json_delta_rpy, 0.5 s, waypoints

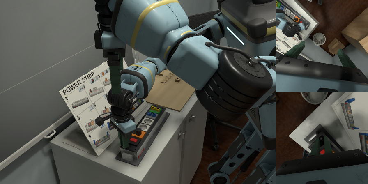R 523 58 63, 0 0 -100, 57 -82 0, 14. L 509 263 459, 0 0 -100, 0 100 0, 110. Base. Camera 457 838 753, 1 -86 -51, -100 1 -2

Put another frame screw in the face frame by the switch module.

{"right": {"position": {"x": -8.7, "y": -21.9, "z": 31.8}, "rotation": {"roll": 0.0, "pitch": 0.0, "yaw": 0.5}}, "left": {"position": {"x": -0.2, "y": 0.0, "z": 0.1}}, "base": {"forward": -0.1, "left": 0.0, "turn_left": 0.0}}
